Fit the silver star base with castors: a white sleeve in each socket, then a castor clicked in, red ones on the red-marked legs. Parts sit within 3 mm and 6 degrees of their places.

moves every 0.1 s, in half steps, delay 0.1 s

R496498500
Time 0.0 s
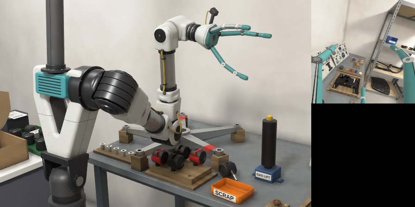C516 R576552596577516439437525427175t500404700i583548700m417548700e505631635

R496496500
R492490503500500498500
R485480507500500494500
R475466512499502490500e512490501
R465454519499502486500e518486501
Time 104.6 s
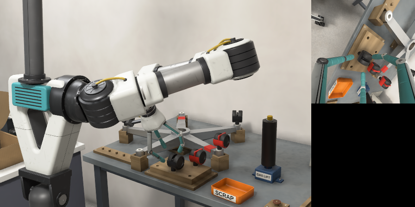C516 R508647623532587537557451566063t500462699i533518699m467519699e554551552

hold
hold
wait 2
R503514508
R507530513
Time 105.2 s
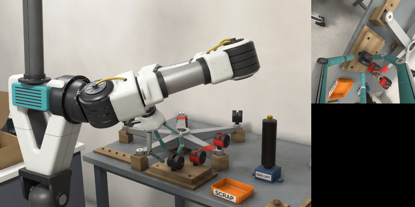C516 R508648623531587537557451566063t500462699i533518699m467519699e555552552

R514544519
R516548521
R516546521
R514544519
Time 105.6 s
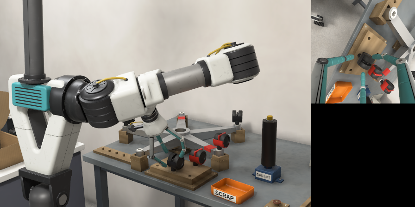C516 R510654626531588537557452566063t500462699i533518699m467519699e555555555

R509530511
R502514506
hold
hold
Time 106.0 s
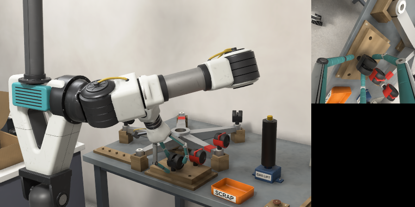C516 R512660628531588537557452566063t500462699i533518699m467519699e556559556

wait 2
Rt500505500i495498500m505498500
Rt500511500i491495500m510495500
Rt500512500i490494500m510494500
Rt500512500i490494500m510494500
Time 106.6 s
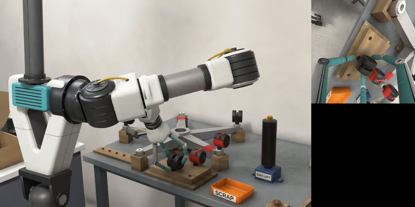C516 R512660629531587537557451566053t500468699i528517699m471517699e556559557

Rt500512500i490494500m510494500
Rt500511500i501501500m500501500
Rt500503498i491496497m509496497
Rt500509495i480489492m520489492
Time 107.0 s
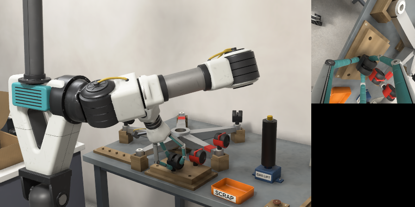C516 R512660629531587537557451566036t500481700i524513701m476513701e556559557

Rt500516492i469483488m530483488
Rt500518494i470486489
R498488498t500517494m529487489
R496474498t500516495e497484486
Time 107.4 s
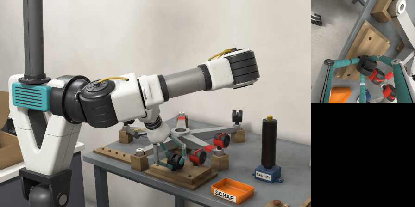C516 R512660629531587537557451566032t500482697i522511699m477511699e556559557

R496456498m530487489
R496444500i471488489
R488440505
R477442518
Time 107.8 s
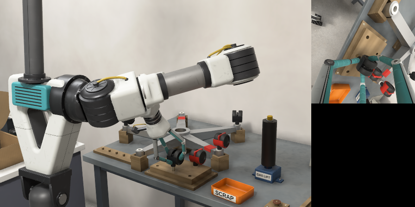C516 R512655629531587537557451566032t500483697i522511699m477511699e555555555

R456448534500498498500
R434456553e469460589
R417462565t500515495i470488489m531488489
R409468571500498498500
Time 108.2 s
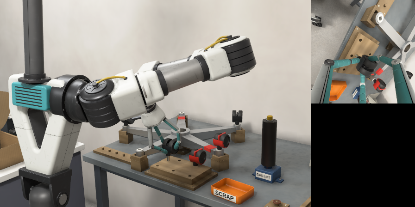C516 R506646633531587537556451567032t500483697i522511699m477511699e552549562

R405474574
R405480574502496500500
R413486569i469489489m531488489
R422492558
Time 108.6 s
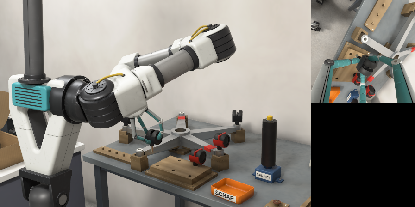C516 R491641646532587538555451567032t500483697i522511699m477512699e542545584

R443496543502498500500
R466498523e476496530
hold
hold
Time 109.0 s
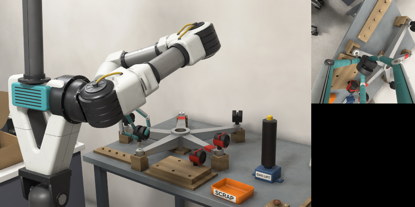C516 R480641655531587538555450568032t500483697i522512699m477512699e534544596

Rt500514496i468490489m532489489
hold
R498498500
hold
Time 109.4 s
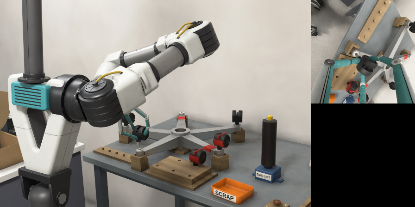C516 R480641655531587539554450568032t500483697i522512699m477512699e533544596

hold
R500498500
Rt500512496i469489489m532490489
R498498500
hold
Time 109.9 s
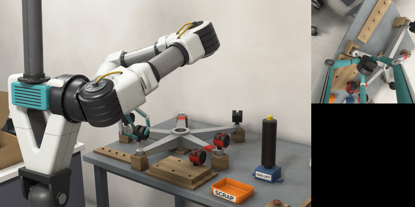C516 R480641655531587539554450568032t500484697i522512699m477513699e533544596

hold
R498506498506500496500
R500514498509500493500
R498518498509500493500
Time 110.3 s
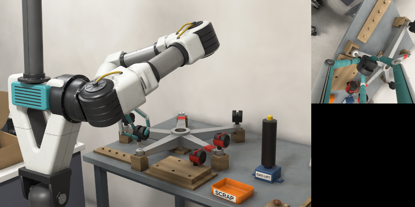C516 R480642655532586540554449567032t500484697i522512699m477513699e533544596

R498512500t500511497i468490489
R496508500
R496506498
R496508498
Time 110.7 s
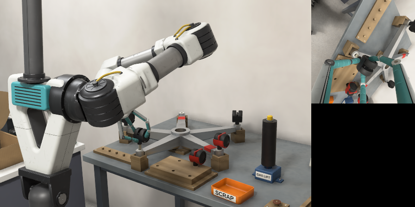C516 R481644655534584543553445565032t500483697i522513699m477513699e532545599

R498508498t500510497m533490488
R498506500
hold
hold
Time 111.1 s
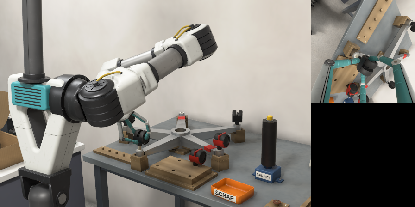C516 R481646655534584543553445565032t500483697i522512699m477513699e532546599

hold
R498510498
R498522500
R498532500t500509497i467491488m533491488
R500530502
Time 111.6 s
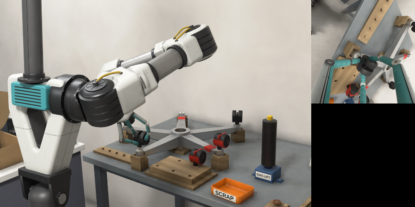C516 R481647655534584543553445565032t500483697i522512699m477513699e532547600

R500526502
R502528504
Rt500505500
R504522506t500512497i473481489m529480489
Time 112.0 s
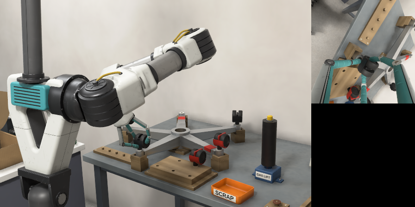C516 R480651655534583543553445565033t500487695i522516699m477517699e532550601

hold
hold
hold
R502502506
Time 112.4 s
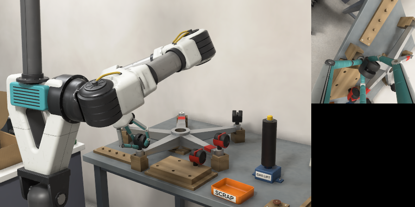C516 R480652655534584543553445565028t500490694i521511698m476512699e532551602

R500492502
R498492502
Ri474489491m529487490
hold
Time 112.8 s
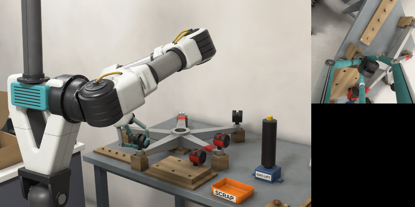C516 R480651655534584543553446565027t500488695i521508698m476509699e531550601

hold
R498496500
R498494500
Rt500512496i474491492m529490491
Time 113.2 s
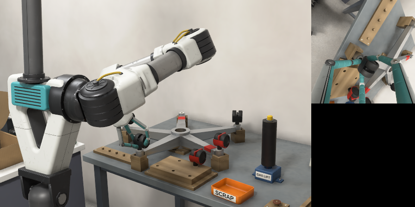C516 R480651655534584543553446565027t500488696i521508698m476509699e531550601

hold
hold
R498496502t500507498i487496496m515495496
Rt500499500i500500499m500499500
Ri501500500m499500500
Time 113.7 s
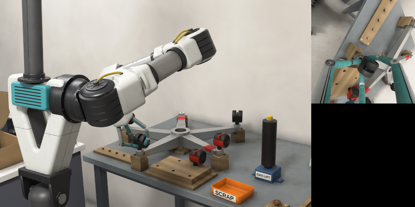C516 R480651655534584543553445565028t500487696i521507698m476509699e531550601

Rt500499500i501501500m499501500
Rt500499500i501502500m499502500
Rt500498500i502502500m499502500
Rt500487502i507507501m494507500
Rt500477502i510509501m491509500
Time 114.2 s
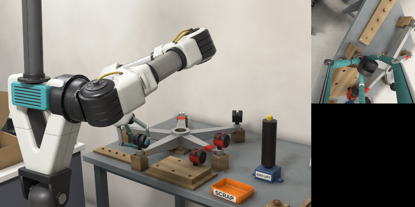C516 R480650655534584543553445565034t500483696i524509698m473510699e531549601

Rt500481502i507508501m494507500
Rt500492501m499503500
hold
Ri500501500
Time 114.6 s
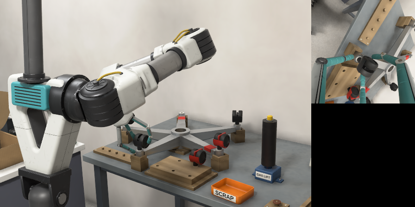C516 R480650655534584543553445565062t500462699i532518699m467519699e531549601

R494490494
R489478487
R482462479
R478450474
R490446471
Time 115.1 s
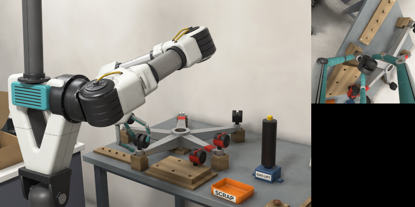C516 R479648653534584543553445565062t500462699i532518699m467519699e531548601

R515454465
R551468462498502500500e552478422
R583482457496502502500e572494390
R603494460496502502500e580504369
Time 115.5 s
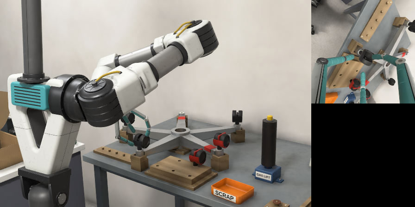C516 R481640648534584543553445565062t500462699i532518699m467519699e534543595

R613502459496502502500
R615508461496502502500
R615514463
R616518465496502500500
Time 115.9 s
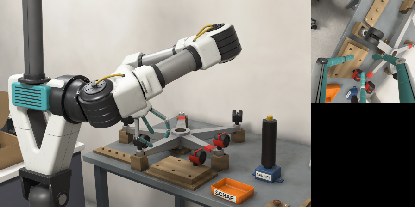C516 R500640641533585541554448566062t500462699i532518699m467519699e548545571

R614522467496502500500e537540361
R606526472496502500500
R590530477496502500500
R565528485498502500500
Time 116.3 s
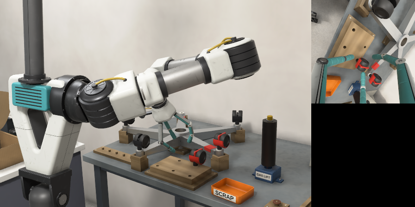C516 R520644635532586539556450566062t500462699i532518699m467519699e555551548

R536518493
hold
hold
hold
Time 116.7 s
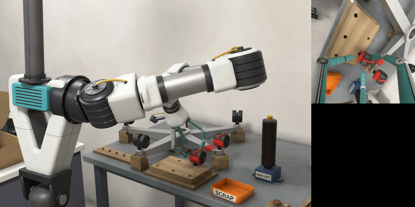C516 R529648633532587538556451566062t500462699i532518699m467519699e556555540

R502512506
R509528513498502500500
R516542519
R518546521
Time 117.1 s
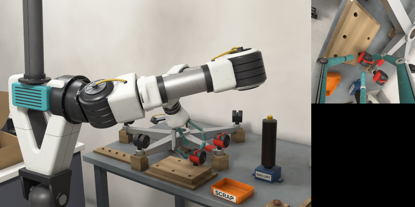C516 R529650634532587537557451566062t500462699i532518699m467519699e557556541

R516546521
R514542519e501516518
R507530513e503508512
R502514506
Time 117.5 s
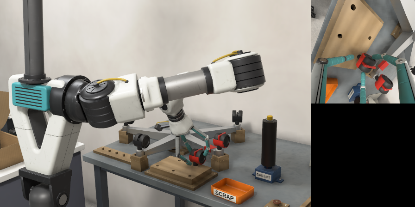C516 R533658638532587536557451566062t500462699i532518699m467519699e557559546

hold
hold
hold
hold
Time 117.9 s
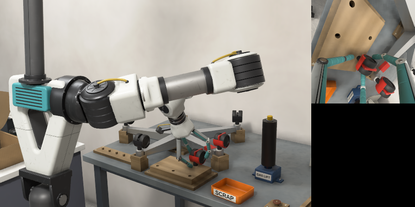C516 R533660639532587537557451566062t500462699i532518699m467519699e557559547

Rt500505500i495497500m505497500
Rt500511500i490495500m510495500
Rt500511500i490494500m511494500
Rt500511500i490494500m511494500
Rt500511500i499500500m500500499
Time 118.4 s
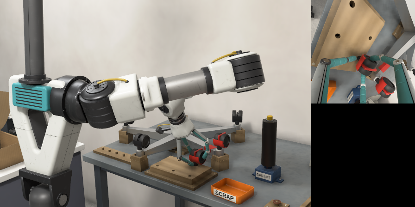C516 R533660639532587537557451566043t500472699i524514700m475514700e557559547

Rt500511500i500501499m499501499
Rt500502499i492496498m508496498
Rt500507496i480488494m521488494
Rt500515494i471483490m530483490
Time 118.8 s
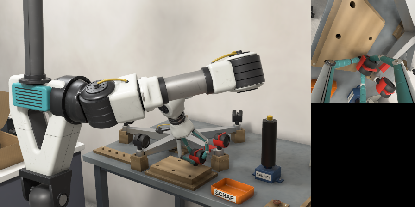C516 R533660638532587536557451566037t500481700i524514699m476514699e557559547

Rt500519493i469485488m531485488
R496490500i469487489m531487489
R496474500t500517494
R496456500
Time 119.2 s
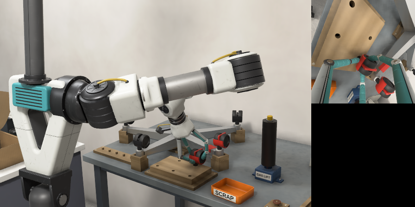C516 R533660639532587537557451566032t500482698i523511699m478511699e557559547

R498442498
R493440513500498500500
R487442539
R480450572500494500500
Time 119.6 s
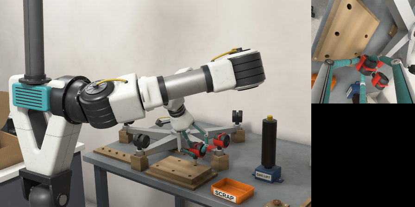C516 R533652639532587537557451566032t500482697i523511699m478511699e557557544

R474460600500494500500i468487489m531487489e483468586
R469466619500492500500
R468470627500492500500
R466476631502492500500
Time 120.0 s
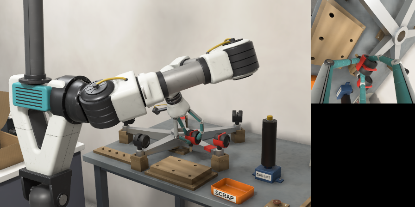C516 R530645654531587537555452568032t500483697i523511699m478511699e553551558

R468478631502492500500t500515495i467487488m532488488
R466480629502492500500
R466480629502490500500
R466482629502490500500i467488488
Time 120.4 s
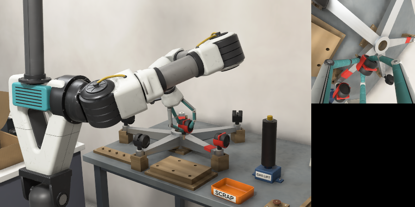C516 R524642677529588538552452571032t500483697i523511699m478512699e547550577

R468484631502490498500
R468486631502492498500
R468486631504492500500e437518593
R466488629504492500500e433526592
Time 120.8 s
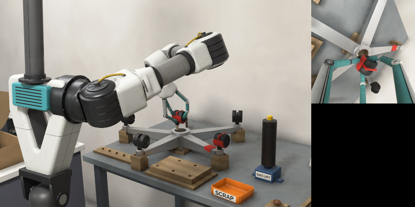C516 R519639700527588540547452574032t500483697i523512699m478512699e538552594

R468488629504492500500t500514496i467489488m532489489e427530590
R466492629504492498500
R468492631504492498500
R468496623504492498500
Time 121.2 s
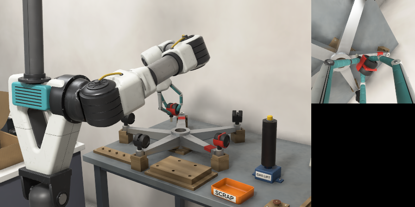C516 R513638722525587542544451575032t500483697i522512700m478512699e525556610

R472502608502492500500
R478506580502494500500
R487504545t500513496m533489488
R495500516504498498500
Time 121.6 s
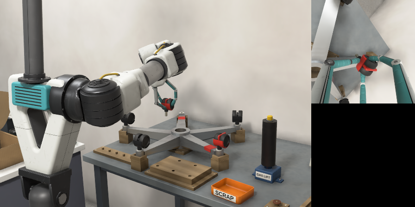C516 R508639742523588543541452577032t500483697i522513700m478512700e509565623

hold
hold
hold
Rt500512497i467489488
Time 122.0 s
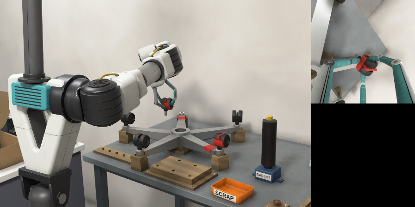C516 R508639744523587544540450577032t500483697i522512700m478512699e507566624

hold
R496496496
Rm534490488
hold
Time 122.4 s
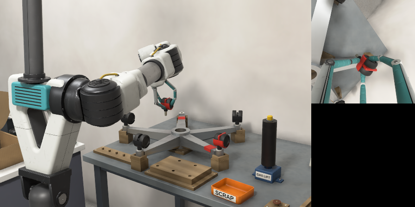C516 R508639744523587544540450577032t500483698i522512700m478512699e507566624

hold
hold
B504500500
Rt500511497i466489488 B516498500
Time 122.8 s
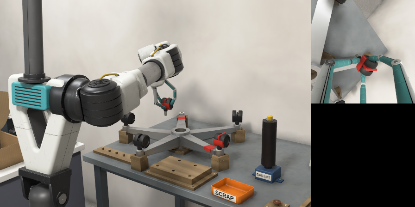C516 R508639744523587544540450577032t500483698i522512700m478513700e507565624

B531495501
B544493502
B551493502
B551493501
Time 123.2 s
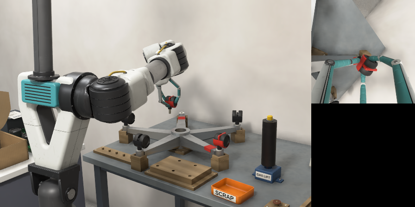C516 R515639753523587544540450577032t500483698i522512700m478513700e515566633

B544494501
Rt500510497i466490487 B532496501
B516498500
hold
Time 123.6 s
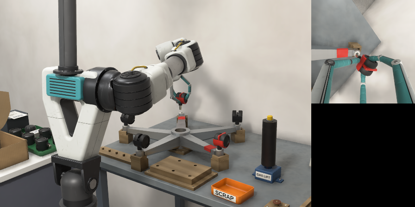C516 R527639768523587544540450577032t500483698i522512700m478513700e527565648

hold
hold
hold
Rt500509497i465490487m535491487
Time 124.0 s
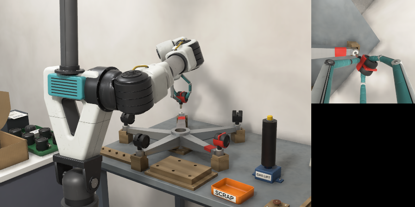C516 R527639769523587544539450577032t500483698i522513699m478513700e527565649

hold
hold
hold
R500514498506500498500
